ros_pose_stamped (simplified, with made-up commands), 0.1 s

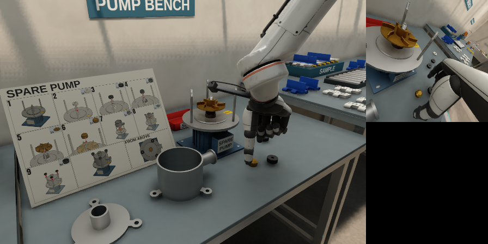R 469 101 65, 0 -1 -100, 21 -98 1, 76, tips 22 0 177, 21 134 179, 9 62 105, -14 57 94, -30 55 85. Base. Camera 215 708 426, 61 -68 -41, -75 -66 -1
pose: {position: {x: 0.4693, y: 0.1008, z: 0.0648}, orientation: {x: 0.994, y: 0.106, z: -0.002, w: 0.004}}
gripper: {position: 0.0763}
thumb: {thumb_x: 0.0218, thumb_y: 0.0004, thumb_z: 0.1770}
index: {index_x: 0.0215, index_y: 0.1345, index_z: 0.1788}
middle: {middle_x: 0.0088, middle_y: 0.0616, middle_z: 0.1054}
ring: {ring_x: -0.0138, ring_y: 0.0573, ring_z: 0.0941}
little: {little_x: -0.0300, little_y: 0.0554, little_z: 0.0847}
base: {forward: 0.0000, left: 0.0000, turn_left: 0.000}

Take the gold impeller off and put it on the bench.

pose: {position: {x: 0.4702, y: 0.1007, z: 0.0951}, orientation: {x: 0.994, y: 0.110, z: -0.002, w: 0.004}}
gripper: {position: 0.0648}
thumb: {thumb_x: 0.0217, thumb_y: 0.0114, thumb_z: 0.1760}
index: {index_x: 0.0215, index_y: 0.1265, index_z: 0.1778}
middle: {middle_x: 0.0089, middle_y: 0.0614, middle_z: 0.1054}
ring: {ring_x: -0.0138, ring_y: 0.0574, ring_z: 0.0942}
little: {little_x: -0.0305, little_y: 0.0556, little_z: 0.0844}
base: {forward: 0.0002, left: 0.0000, turn_left: 0.000}
